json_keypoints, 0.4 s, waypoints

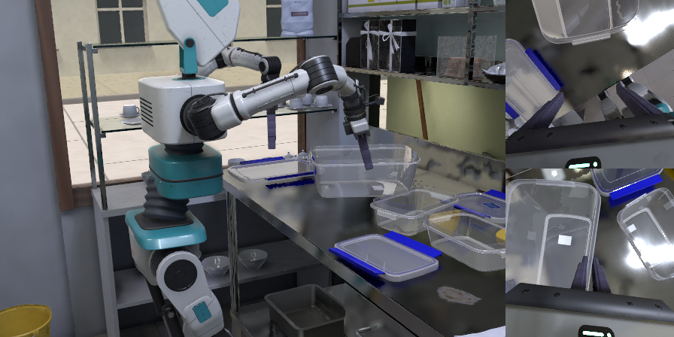R 608 -159 137, 30 2 -95, -39 -91 -14, 12. L 380 91 193, 1 0 -100, -43 -91 0, 128. Camera -395 -1659 592, 36 90 -25, 93 -38 -3
{"right": {"points": [572.3, -161.3, 251.7, 614.2, -144.6, 139.3, 601.8, -173.4, 134.9]}, "left": {"points": [379.4, 90.6, 312.8, 348.8, 23.7, 192.5, 411.7, 157.7, 193.0]}}

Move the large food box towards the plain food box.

{"right": {"points": [541.5, -224.5, 248.8, 576.0, -202.0, 135.7, 573.6, -221.6, 132.8]}, "left": {"points": [379.0, 90.2, 312.9, 348.5, 23.4, 192.5, 411.3, 157.4, 193.3]}}
